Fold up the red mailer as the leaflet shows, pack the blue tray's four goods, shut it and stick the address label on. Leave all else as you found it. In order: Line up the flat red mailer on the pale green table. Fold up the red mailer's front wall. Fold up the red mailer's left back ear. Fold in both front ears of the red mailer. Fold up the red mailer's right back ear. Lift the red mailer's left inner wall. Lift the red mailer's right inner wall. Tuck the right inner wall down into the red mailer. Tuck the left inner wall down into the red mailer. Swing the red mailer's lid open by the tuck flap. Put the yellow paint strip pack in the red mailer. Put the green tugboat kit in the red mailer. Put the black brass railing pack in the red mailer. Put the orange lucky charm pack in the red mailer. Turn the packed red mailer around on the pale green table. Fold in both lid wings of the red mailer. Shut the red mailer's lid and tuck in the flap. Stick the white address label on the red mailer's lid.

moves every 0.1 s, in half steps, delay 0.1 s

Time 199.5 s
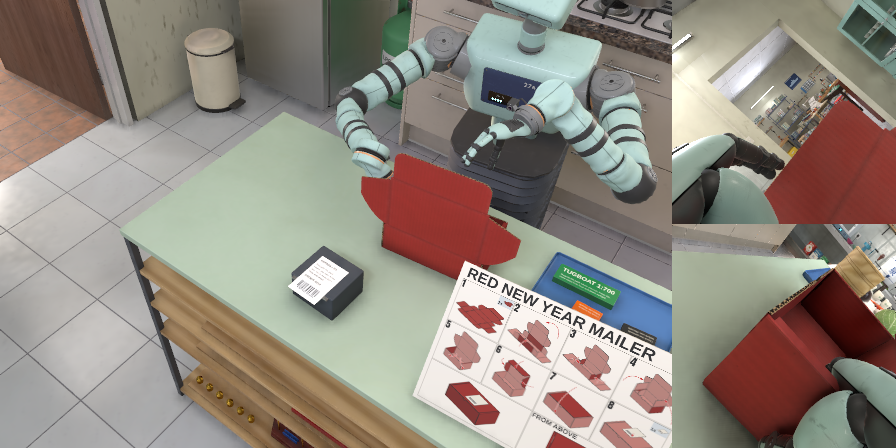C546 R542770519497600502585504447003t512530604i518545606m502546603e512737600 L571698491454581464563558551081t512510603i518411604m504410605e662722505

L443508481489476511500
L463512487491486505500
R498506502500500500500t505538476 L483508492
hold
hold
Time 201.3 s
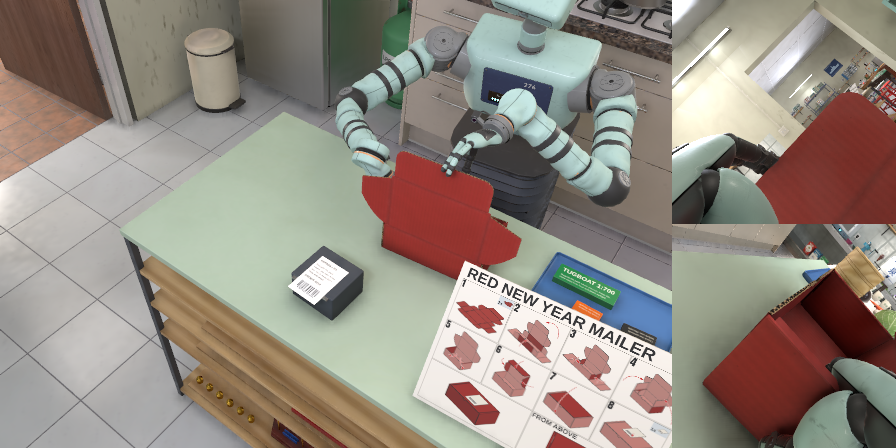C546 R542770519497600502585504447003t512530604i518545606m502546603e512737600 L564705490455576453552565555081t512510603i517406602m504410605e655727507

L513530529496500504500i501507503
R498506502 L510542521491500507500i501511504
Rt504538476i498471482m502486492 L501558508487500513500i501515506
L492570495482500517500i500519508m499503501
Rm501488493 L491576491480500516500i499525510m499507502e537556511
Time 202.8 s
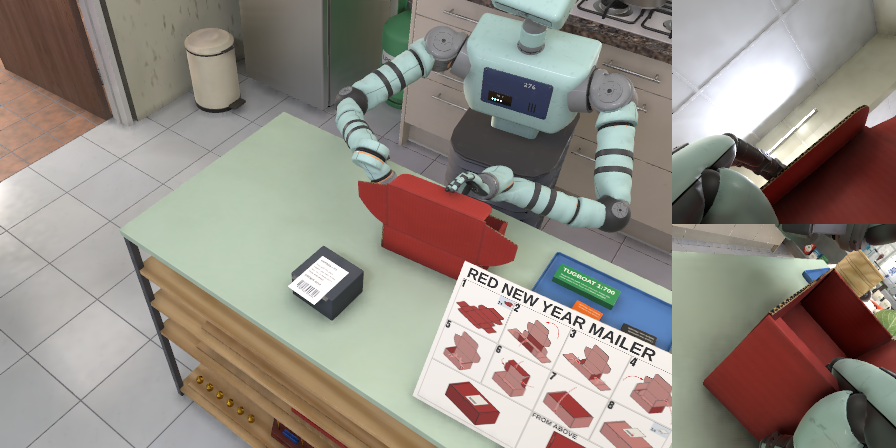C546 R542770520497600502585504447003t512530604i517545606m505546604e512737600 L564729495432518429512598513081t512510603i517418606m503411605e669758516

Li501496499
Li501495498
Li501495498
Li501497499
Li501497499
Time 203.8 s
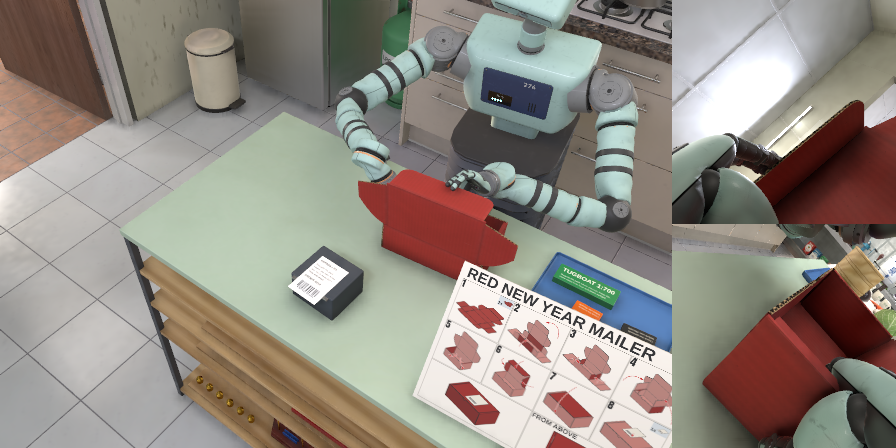C546 R542770519497600502585504447006t512528604i517546606m505547604e512737600 L565728496433523430516597517081t512510603i519409603m504409605e669757516

R498496502t500499500i500502500m500502500 L513454513524500478500e492466481
R500490504t500497500i500503500m500504500 L517450514524502476500i499502501e488458479
R500474504498500498500t500491500i500513499m499510501 L532448507524506474500e504452474
R502454502t500488500i500519498m499515501 L548446498525512472500e529440468
R502430504498500496500t501491500i501514499m499511501 L565446488525518472500e561424467
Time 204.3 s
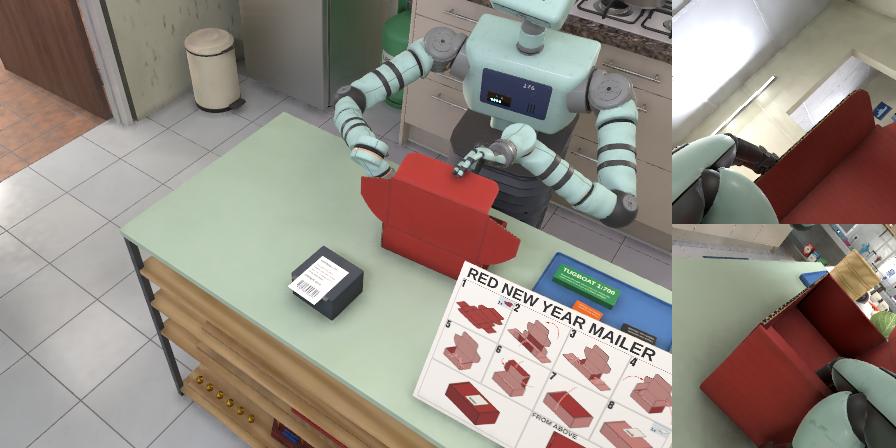C546 R541766520498600501585503447020t512522604i517555606m505555605e511736600 L571716498439552440538585537081t512511603i518411604m504411605e668748511

R497412506497500494500t501500500i501500500m499501500 L580448479525522472500e591410472
R486412519493502491500t501498500i501500500m499502500 L589456474525524470500
R471426536493504489500t500492500i500506500m499508500 L591466470525520470500
R453438552491506485500t500486500i500513500m499514500 L590478464523516470500
R442448563489508483500i500511500m500512500 L588488460521514470500t500496501i500501500m500501500
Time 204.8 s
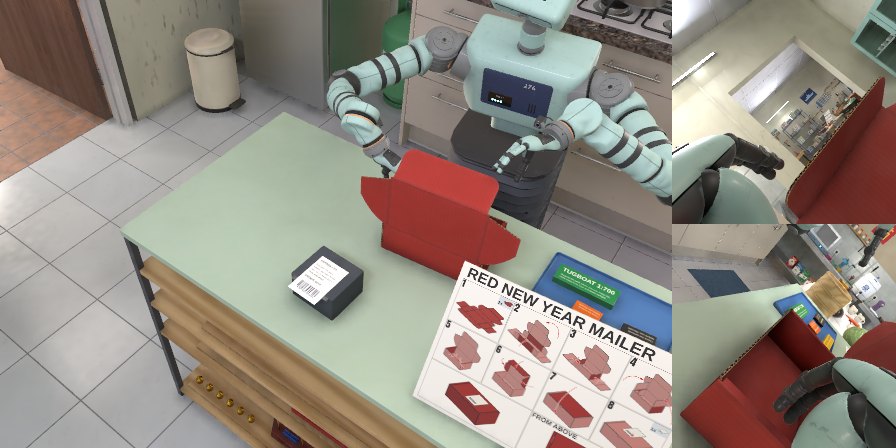C546 R535744527506600494583491445046t513510604i518569605m504569605e505726608 L596706490451581467568559543081t512511603i518411604m504411605e698721506

R444458563491508483500t500493500 L586504463523510468500t500489501i500506501m500507500
R453466552493506487500 L581524467525506466500t500484501i500511501m500512500
R471476534495504491500 L569550468525498464500t500487500i500514500m500512500
R486488517 L557576469526492460500t500490500i500512500m499512500
R495496508 L544586458523486466500i500505500m499505500
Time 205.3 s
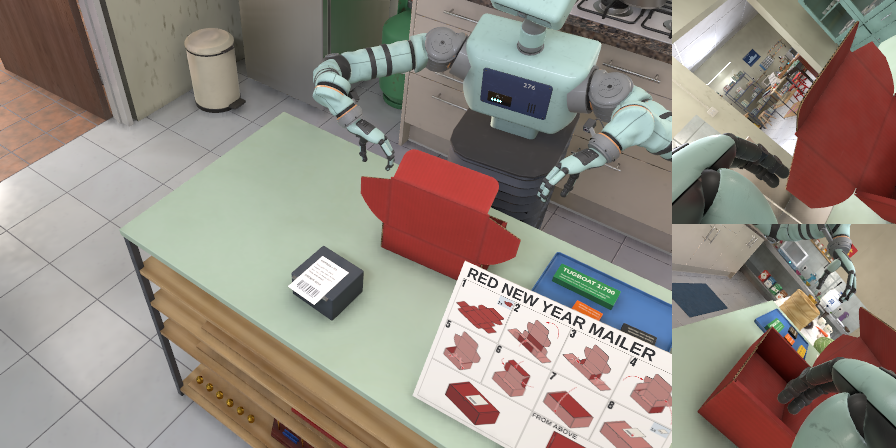C546 R526736538516598487578480441059t512503604i518575605m504576605e500724622 L616714482475596486582528549058t512495604i518425605m504423605e710712511

R498498502 L531586441516482475500i500504500m500505500
L523582426509482485500t500497500i500502500m500501500
L516578415505480490500t501491499i500506500m500503500
L510576411505478492500t501500500i500501500m500503500
L508576410503480494500t500502500
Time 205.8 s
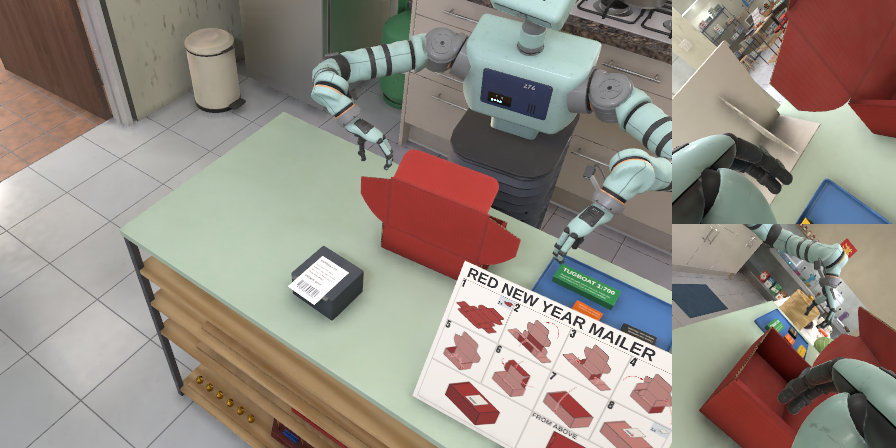C546 R525736538516598488579480441060t512503604i518575605m504576605e500724622 L624738462494600497576506565044t513486604i518432605m503429605e708717510

L510574413501480494500i500499500m500501500
L510572415501480494500
L506556432500484496500
L504536456500490498500
L502516478498494500500
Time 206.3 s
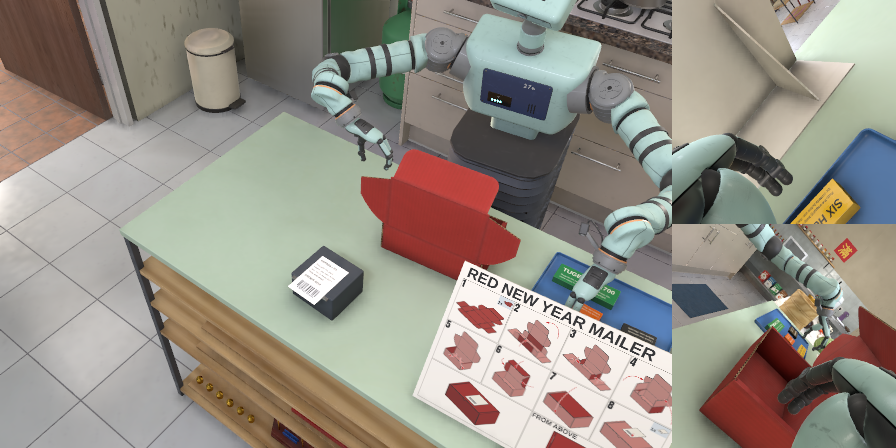C546 R525736538516598488579480441060t512503604i518575605m504576605e500724623 L626757440499600501565499576047t513490604i518431605m503431605e696726506

L501504494
hold
hold
hold
hold
R502496504
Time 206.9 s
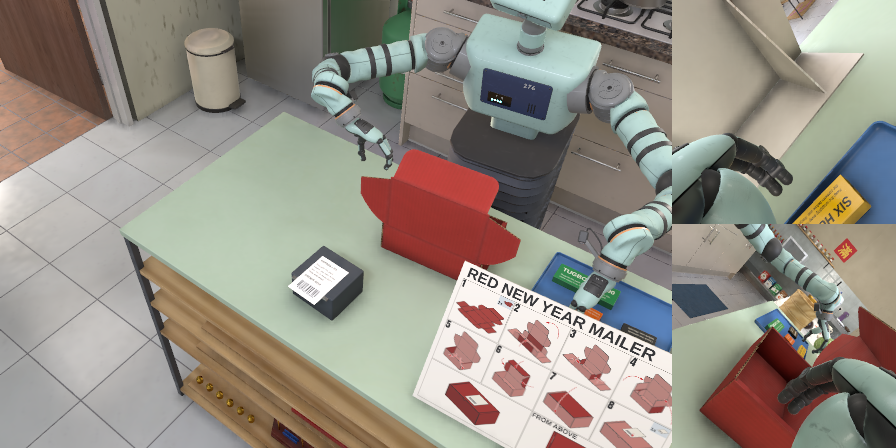C546 R525736538516598488578480441060t512503604i518575605m504576605e500724623 L626758438499600500563500577047t513490604i518431605m503431605e695727506

R501496506 L500494504
hold
L502496502
hold
hold
L504512502i500501500m500501500
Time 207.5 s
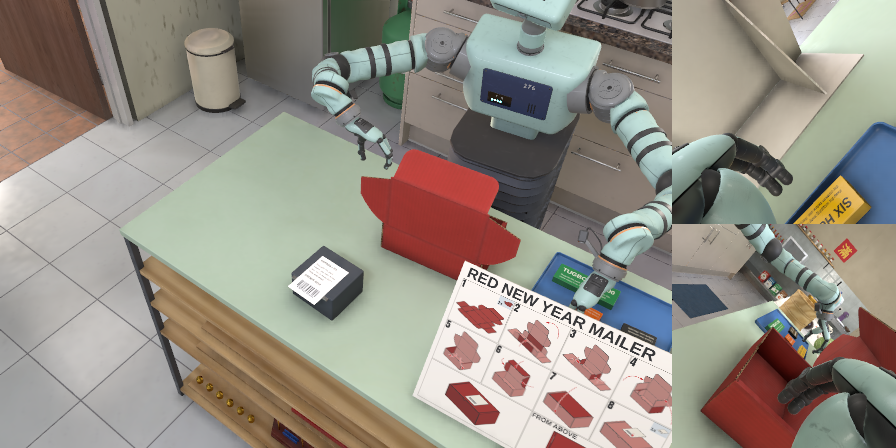C546 R525736538516598488578480441060t512503604i518575605m504576605e500724623 L626758438499600500563500577047t513490604i518431605m503431605e695727506

L506528505
L506536505
L504538502
L502528502
L502512502
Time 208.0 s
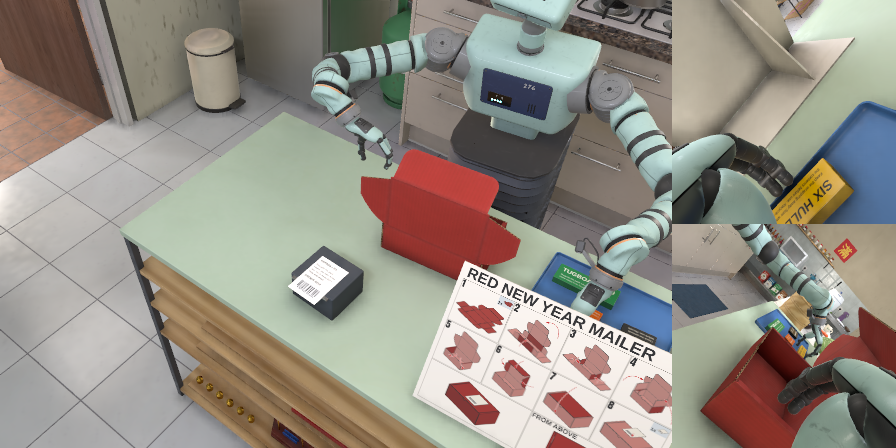C546 R525736538516598488578480441060t512503604i518575605m504576605e500724623 L627767439499600500563500577046t513490604i518432605m503432605e696731507

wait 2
Lt500497500i500503500m500503500
Li500501500m500501500
Lt500492500i500505500m500502500
Lt500497500i500503500m500503500
Lt500495500i500504500
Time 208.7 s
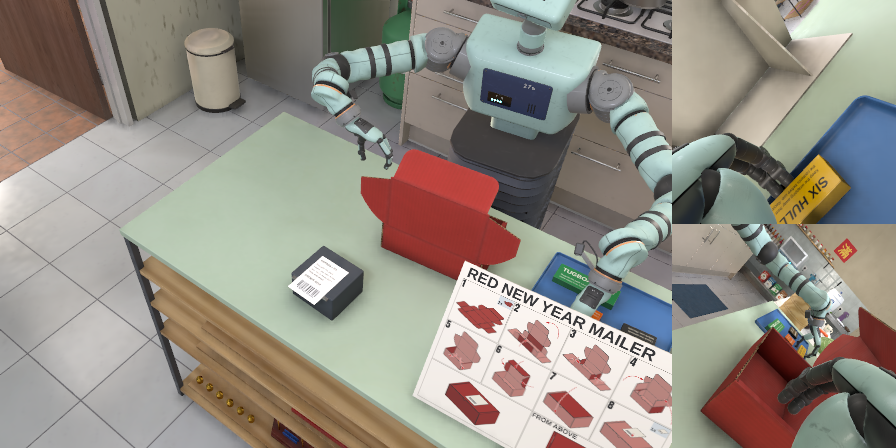C546 R525736538516598488578480441060t512503604i518575605m504576605e500724623 L627768439499600500563500577041t513487604i517434605m503433605e696732507

Lt500501500i500501500
L502498504t500501500
hold
L504498504
L503498506
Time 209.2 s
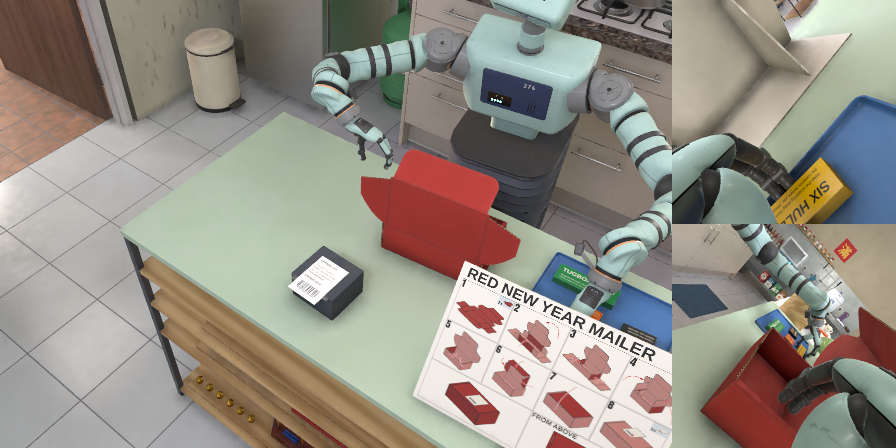C546 R525736538516598488578480441060t512503604i518575605m504576605e500724623 L627768439499600500563500577036t513485604i517437605m503436605e696732507

L503498506
L504500504
L504502504t500497500i500503500m500503500
L504504504t500495500i500505500m500505500
L502504504i500505500m500505500
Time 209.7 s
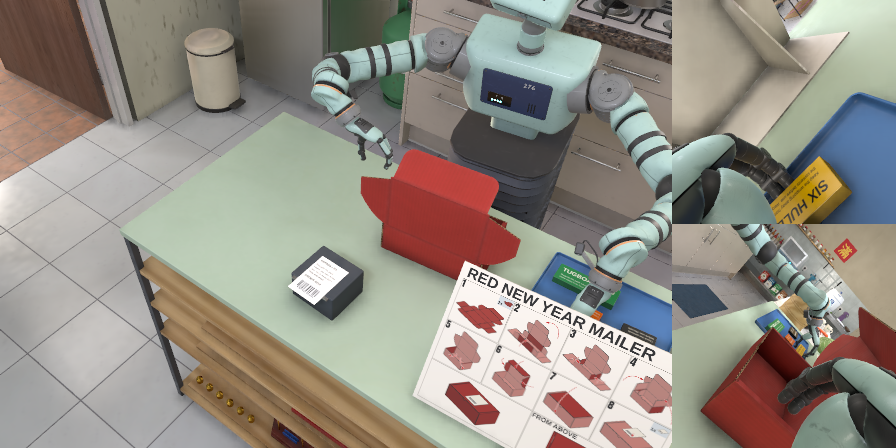C546 R525736538516598488578480441060t512503604i518575605m504576605e500724623 L628769440499600500563500577034t513484604i517438605m503438605e697732508

L502502502t500496500i500505500m500505500
Li500502500m500501500
Lt501491498i500506498m500502499
Lt501484496i500509497m500504498
Lt501483496i500510497m500505498
Li500511498m500506499
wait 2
L500492502
L500482504
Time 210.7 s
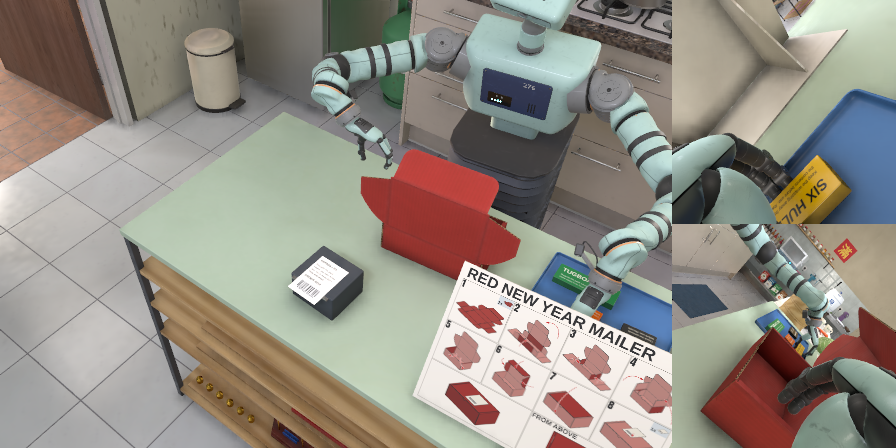C546 R525736538516598488578480441060t512503604i518575605m504576605e500724623 L628770440499600500563500577027t513481604i518442605m503441605e697733508

L499460508
L499442516500498500500
L490434541500494500500
L480436568500492500500
L472442594500490500500
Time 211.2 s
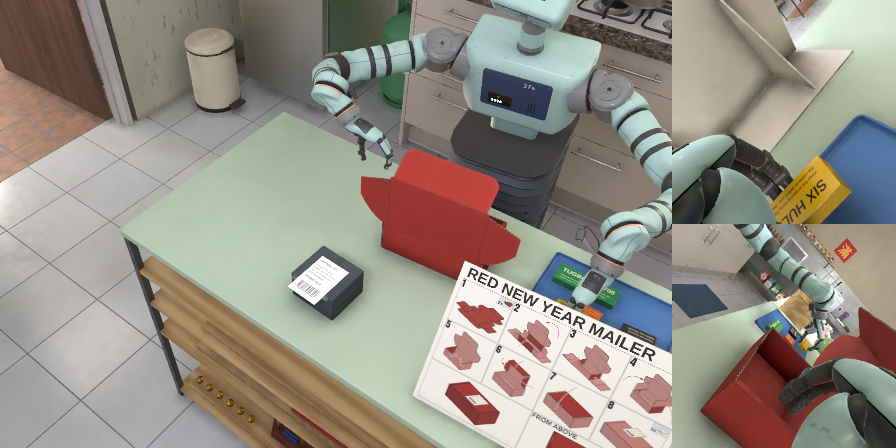C546 R525736538516598488579480441060t512503604i518575605m504576605e500724623 L627759444499600500562500579027t513481604i518442606m503441606e699728508

L466446609502488500500
L462450613502488500500
L456454611502488500500
L439464601502492500500
L420476589502496498500
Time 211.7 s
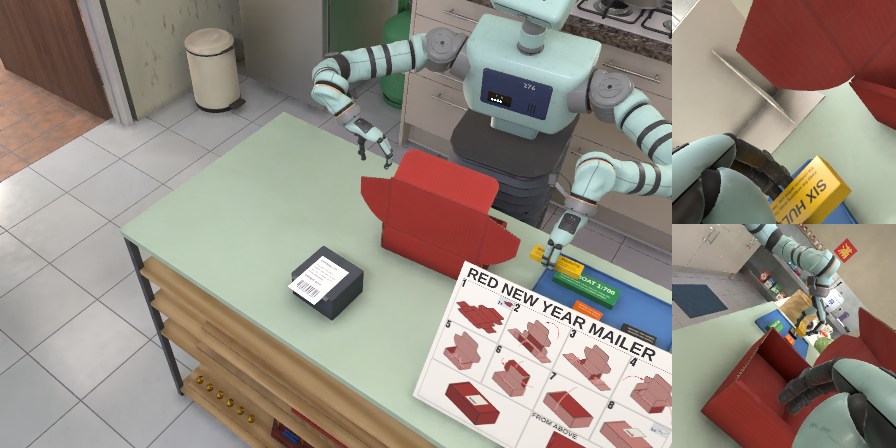C546 R525736538516598488579480441060t512503604i518575605m504576605e500724623 L617746472499600499553501585027t513481604i518442606m503441606e702719507

L405488580502498498500
L395494573e389500484
L391494571e382502491
L395498569t502483496m500506498
L412514558
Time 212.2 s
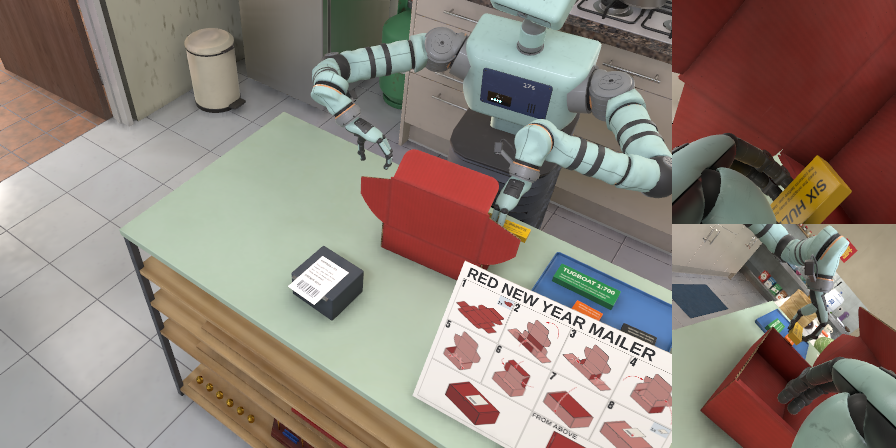C546 R525736538516598488579480441060t512503604i518575605m504576605e500724623 L591743494500600500551500586027t513481604i518442606m503441606e675716503

L432532546
L461560529
L485582513
L500584502
L504572500t501487497i499508498m500504498
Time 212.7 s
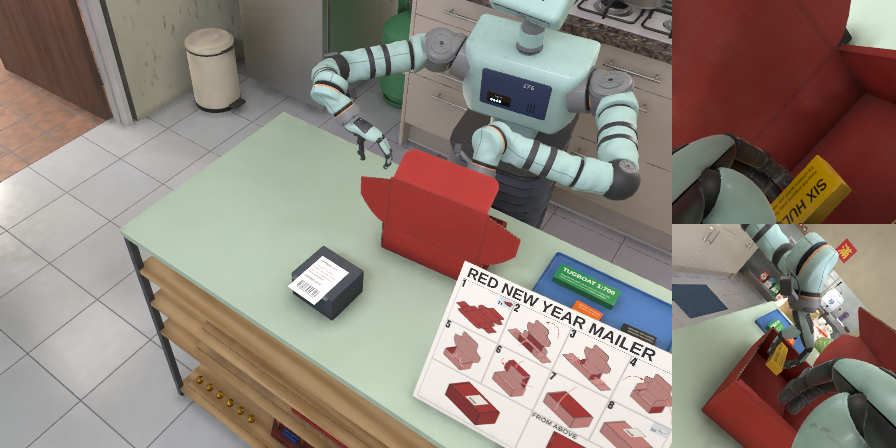C546 R525736539516598488578480441060t512503604i518575605m504576605e500724623 L574756504501600500551500586027t513481605i518442606m503441605e658722505

L504552502t500496499i500503499m500501499
L502534502t500501500i500499500m500499500
L502518500t500501500i500499500m500499500
L504506500t500501500i500498500m500498500
Lt500502500i500498500m500497500
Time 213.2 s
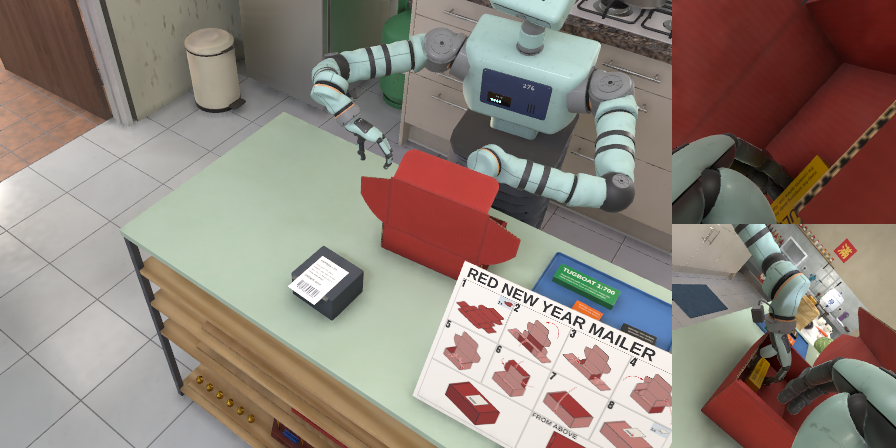C546 R525736539516598488578480441060t512503604i518575605m504576605e500724623 L574770504500600500551500586031t513483605i518440606m503440605e659731506

Lt500505500i500494500m500495500
Lt500505500i500494500m500495500
Lt500503500i500496500
hold
hold
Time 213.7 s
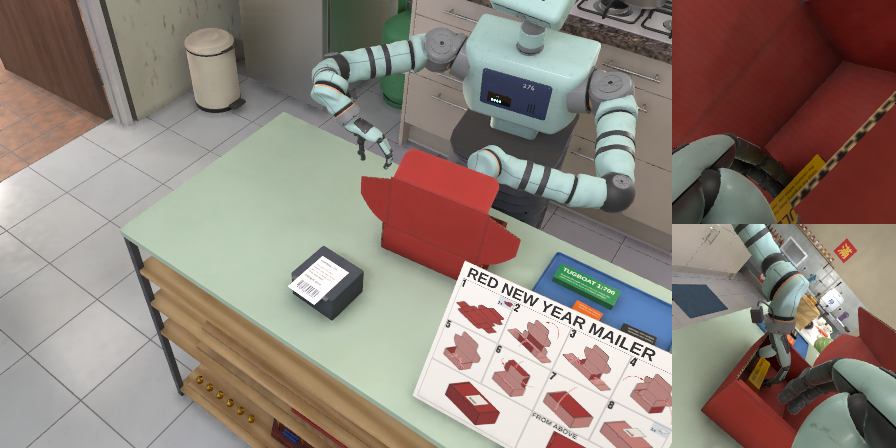C546 R525736538516598488578480441060t512503604i518575605m504576605e500724623 L574770504500600500551500586042t513488605i518434606m503434605e660731506

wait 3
L504498500
hold
hold
L502494500
L502486500
L504462502
L504436502
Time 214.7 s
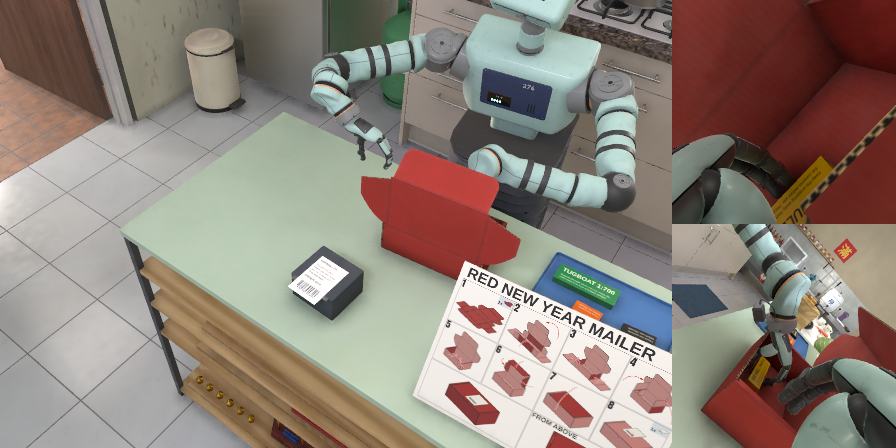C546 R525736538516598488578480441060t512503604i518575605m504576605e500724623 L575768504500600500551500586042t513488605i518434606m503433605e660731506

L504414500
L508404497t500502500i500498500m500498500
L525416486t500508500i500492500m500492500
L549436472t500513500i500487500m500487500
L576464455t500512500i500488500m500488500
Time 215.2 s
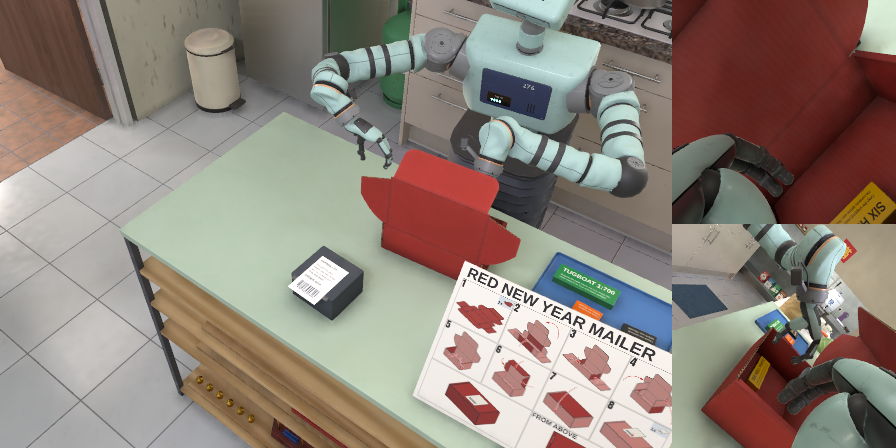C546 R525736539516598488578480441060t512503604i518575605m504576605e500724623 L578747502500600500551500586051t513492605i518429606m503429605e661718504

L598484440500502500500e597512495
L608494435
L610498436500502500500
L608506441
L609514446500504498500
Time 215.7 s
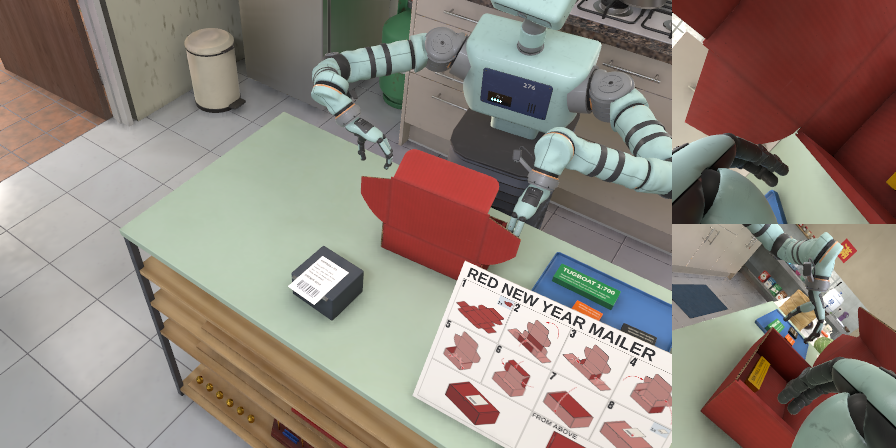C546 R525736538516598488578480441060t512503604i518575605m504576605e500724623 L605744485499600500553501585070t513502605i518419606m503419605e688718504

L611528452500506498500
L610538460500506500500
L606542465500506500500
L597540469500506500500
L574530477500506498500
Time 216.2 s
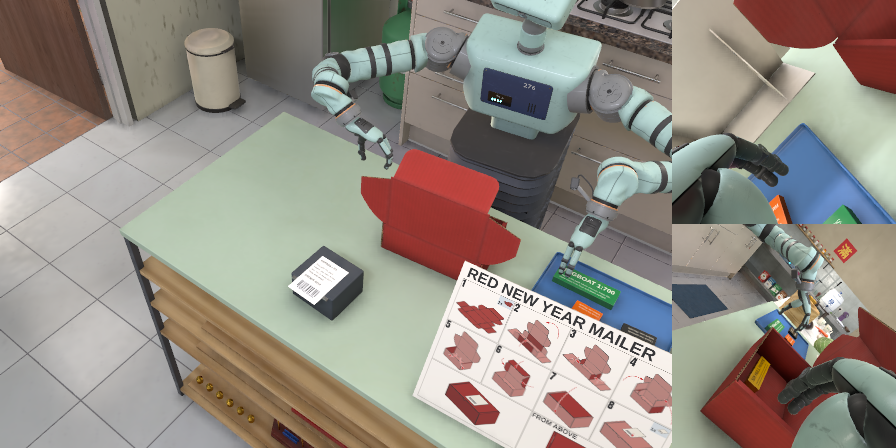C546 R525736538516598488578480441060t512503604i518575605m504576605e500724623 L635754473499600500557500582071t513502605i518419606m503419605e717718515

L547518486
L523508494
L506500499500500500500
hold
hold
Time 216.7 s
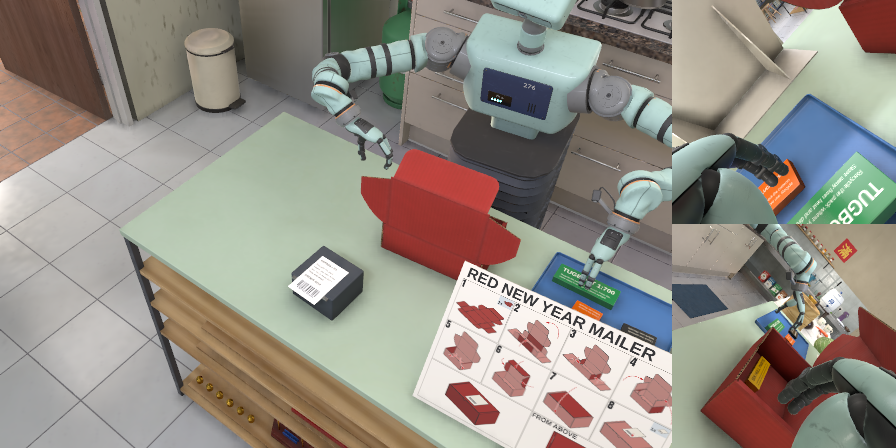C546 R525736538516598488579480441060t512503604i518575605m504576605e500724623 L644758469500600500559500581071t513502605i518419606m503419605e725716521

hold
hold
L500498504
hold
hold
L500496502
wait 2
L502510502t500499500m500501500
L504524502t500493501i500503501m500503500
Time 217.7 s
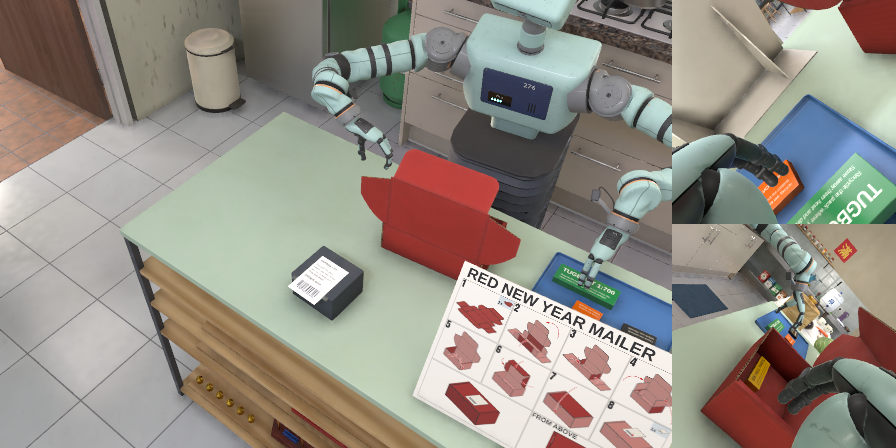C546 R525736538516598488579480441060t512503604i518575605m504576605e500724623 L643758469500600500559500581071t513502605i518419606m503419605e725716521

L506538501500502500500t500498500i499500500m500501500
L504544500t500494501i500504500m500502500
L504536502498502500500t500499499i500501499m500504500
L502522502t500498499i500502499m500505500
L500510502i500503499m500505500
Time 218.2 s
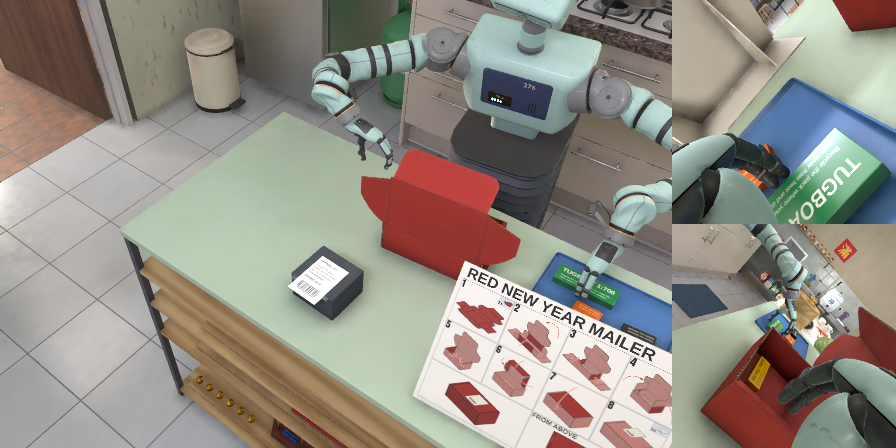C546 R525736538516598488578480441060t512503604i518575605m504576605e500724623 L644769469500600500560500580061t513496605i518423606m503423605e726721521

Lt500496500i500505500m500505500
Lt500495500i500506500m500505500
Lt500495500i500506500m500505500
Lt500496500i500505500m500505500
Lt500495500i500505500m500505500
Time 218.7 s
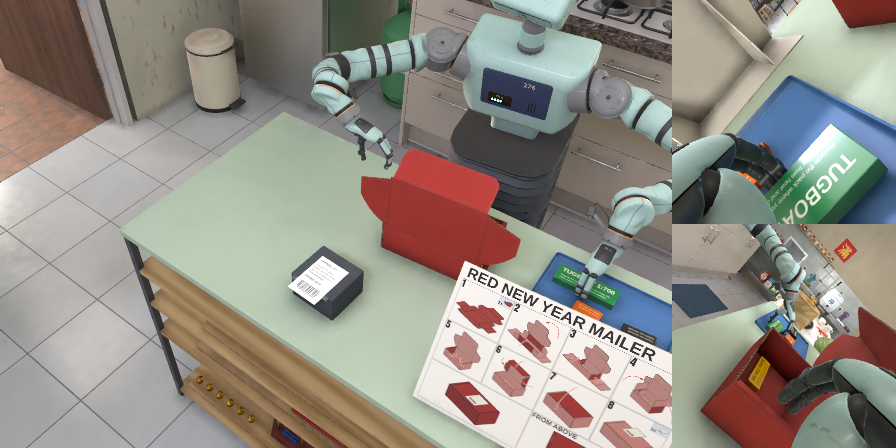C546 R525736538516598488578480441060t512503604i518575605m504576605e500724623 L644770469500600500560500580049t513492604i518430605m503430605e725722521

Lt500501500i500505500m501500500
Lt500496500i500502500m500501500
L502496502t500489499i500505500m500503499
L502488502t501482498i500509499m500506499
L500478502t501482498
L496460504t501482498i500511499m500507499
L485440507500498500500
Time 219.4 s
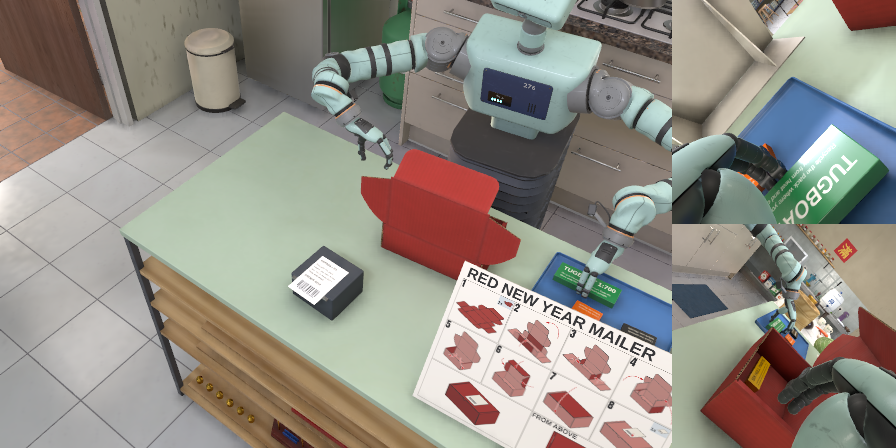C546 R525736538516598488579480441060t512503604i518575605m504576605e500724623 L644768469500600500560500580045t513490604i518432605m503432605e726721521

L461430515500496500500i499512498
L434426522500492500500
L409430528500490500500
L393436533500490500500
L386448540500490500500
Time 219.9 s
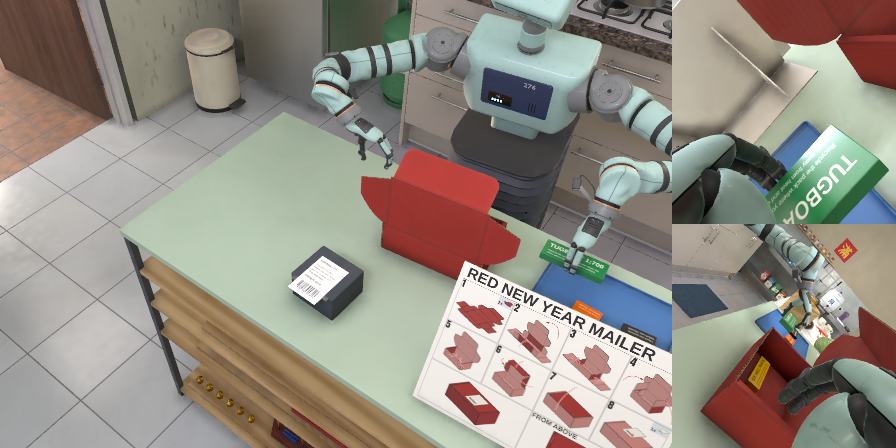C546 R525736538516598488579480441060t512503604i518575605m504576605e500724623 L627749474500600500555500583045t513490605i517433605m503433606e709718510

L385462546
L383476550500498502500
L383488552
L383496554e372506491
L381498556
